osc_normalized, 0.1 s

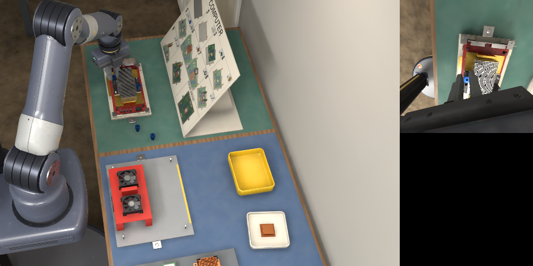R 304 426 878, 0 0 -100, 92 39 0, 14. Base. Camera 236 -845 2269, 17 57 -80, 98 -21 6

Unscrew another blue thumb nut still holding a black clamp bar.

[0.000, 0.000, 0.000, 0.000, 0.000, 0.329, 0.82, 0.000, 0.000, 0.000]
